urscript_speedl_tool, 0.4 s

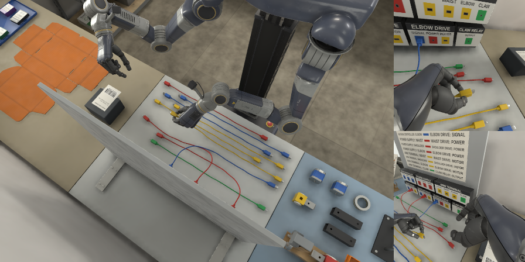R -286 784 567, 53 79 -32, -32 -17 -93, 12, tips 15 28 125, 15 66 126, 6 44 74, -10 40 66, -22 39 60. L -114 977 476, -56 72 40, 47 -12 88, 3, tips 15 -34 124, 16 -59 125, 6 -45 64, -10 -42 57, -22 -41 52. Base. Camera 1056, -2 92 38, 100 3 0

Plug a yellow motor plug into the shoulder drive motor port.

speedl(in_tool([0.000, 0.000, 0.000, 0.00, 0.00, 0.00]), a=5) # right
rq_move(223) # right
set_thumb([0.000, 0.000, 0.000]) # right
set_index([0.000, 0.000, 0.000]) # right
set_middle([0.000, 0.000, 0.000]) # right
set_ring([0.000, 0.000, 0.000]) # right
set_little([0.000, 0.000, 0.000]) # right
speedl(in_tool([-0.001, -0.079, -0.132, -0.12, 0.60, -0.82]), a=5) # left
rq_move(254) # left
set_thumb([0.000, 0.000, 0.000]) # left
set_index([0.000, 0.000, 0.000]) # left
set_middle([0.000, 0.000, 0.000]) # left
set_ring([0.000, 0.000, 0.000]) # left
set_little([0.000, 0.000, 0.000]) # left
set_base([0.000, 0.000, 0.000])
